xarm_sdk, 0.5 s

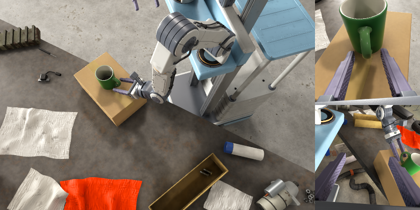R 496 -60 362, 0 89 -45, 98 8 16, 80. L 700 165 173, 62 -60 -51, -70 -72 0, 48. Camera 661 649 1066, -10 -35 -93, -96 29 0
right.set_servo_cartesian([495.9, -60.1, 362.4, 160.2, -61.4, 112.4])
right.set_gripper_position(850)
left.set_servo_cartesian([699.7, 165.4, 172.8, -179.9, -59.3, -44.4])
left.set_gripper_position(508)

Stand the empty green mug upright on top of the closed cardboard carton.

right.set_servo_cartesian([495.7, -60.2, 362.6, 160.2, -61.4, 112.4])
left.set_servo_cartesian([651.3, 212.2, 235.1, -180.0, -59.3, -44.3])
